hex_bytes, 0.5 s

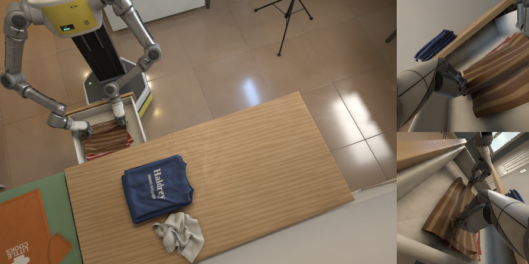R -693 1746 598, 10 95 -28, 97 -3 25, 0, tips 17 40 135, 25 53 135, 7 55 137, -12 51 131. L -484 1746 671, 9 96 -27, -32 29 90, 0, tips 18 -47 134, 26 -59 137, 5 -52 136, -11 -51 132. Base. Camera 2459, 0 94 33, 100 0 0

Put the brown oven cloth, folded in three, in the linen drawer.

80F7F880780D8217F9FFF7E072184C8258C784180789C81F80086E80680581E8017EF7FD7FFFF57E78FD84D81574783380C75D823800785800800800800
